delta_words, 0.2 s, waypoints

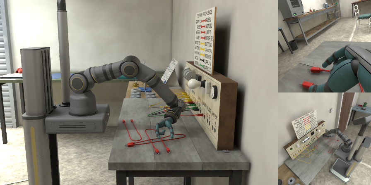R 114 448 1177, 13 53 -84, -99 0 -16, 29, tips 13 11 104, 13 68 106, 6 37 63. Base. Camera 499, 0 21 98, 100 0 0

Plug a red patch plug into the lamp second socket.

R right 1 down 14 near 5 tipaway 0 open 1t500500500i500500500m500500500 B500500500
